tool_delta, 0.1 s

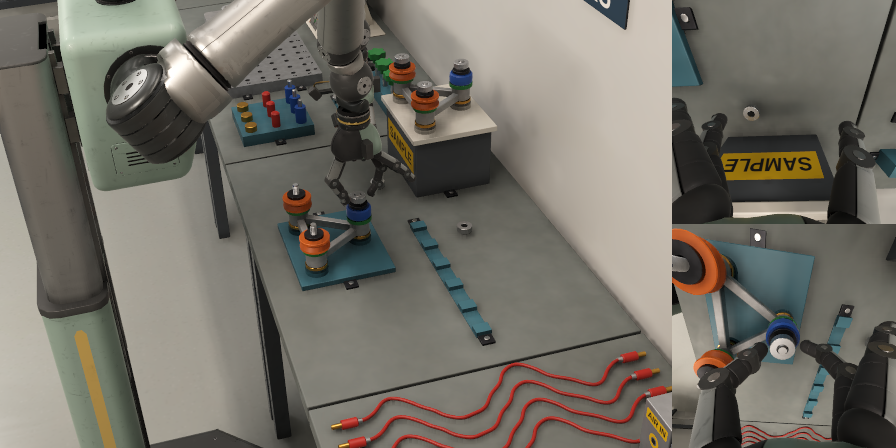R -13 948 1514, 1 100 0, 90 -1 44, 37, tips 0 -28 145, 23 100 132, 0 27 147, -23 102 129. L -11 971 1774, 1 100 0, -14 0 99, 126, tips 0 76 145, 23 -102 129, 0 -74 147, -23 -102 130. Base. Camera 1067, -3 56 83, 100 6 0

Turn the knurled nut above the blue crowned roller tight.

R501500500500500501497t500503500i500504496m500498500r500501500 L500500500t500500500i500500501m500500500r500500500 B500500500
